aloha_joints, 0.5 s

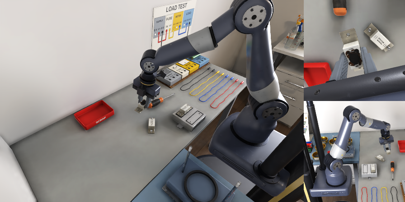R joints -34 36 83 -3 54 116, 474 270 106, 12 3 -99, -98 -17 -12, 28. Torso joints 451. Base. Camera 51 693 637, 50 -57 -65, -72 -69 5
[-0.597, 0.629, 1.453, -0.053, 0.948, 2.027, 0.26, 0.451, 0.000, 0.000, 0.000]

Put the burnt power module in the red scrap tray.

[-0.626, 0.949, 0.887, -0.063, 1.120, 1.949, 0.00, 0.451, 0.000, 0.000, 0.000]
